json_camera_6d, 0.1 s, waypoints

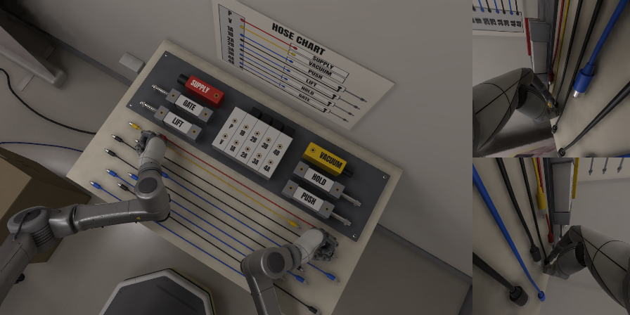R 266 273 1038, 69 50 52, 50 -85 16, 2, tips 16 37 136, 17 63 136, 7 47 80, -11 43 72. L -290 -44 1114, -66 -26 71, -51 85 -16, 3, tips 16 -36 135, 17 -62 136, 7 -47 80, -10 -43 71. Base. Camera 1087, 0 -23 -97
{"right": {"position": [0.266, 0.273, 1.038], "rotation": [-0.523, -0.156, 0.838, 0.503, -0.850, 0.156], "gripper": 0.002, "thumb": [0.016, 0.037, 0.136], "index": [0.017, 0.063, 0.136], "middle": [0.007, 0.047, 0.080], "ring": [-0.011, 0.043, 0.072]}, "left": {"position": [-0.290, -0.044, 1.114], "rotation": [0.557, 0.465, 0.689, -0.509, 0.846, -0.160], "gripper": 0.003, "thumb": [0.016, -0.036, 0.135], "index": [0.017, -0.062, 0.136], "middle": [0.007, -0.047, 0.080], "ring": [-0.010, -0.043, 0.071]}, "base": [0.000, 0.000, 0.000]}

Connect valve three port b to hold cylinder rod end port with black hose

{"right": {"position": [0.267, 0.273, 1.038], "rotation": [-0.539, -0.163, 0.826, 0.501, -0.851, 0.159], "gripper": 0.000, "thumb": [0.019, 0.058, 0.128], "index": [0.020, 0.046, 0.130], "middle": [0.007, 0.047, 0.076], "ring": [-0.011, 0.043, 0.069]}, "left": {"position": [-0.291, -0.045, 1.114], "rotation": [0.568, 0.470, 0.676, -0.509, 0.846, -0.161], "gripper": 0.001, "thumb": [0.018, -0.055, 0.128], "index": [0.020, -0.046, 0.129], "middle": [0.007, -0.047, 0.076], "ring": [-0.010, -0.043, 0.068]}, "base": [0.000, 0.000, 0.001]}
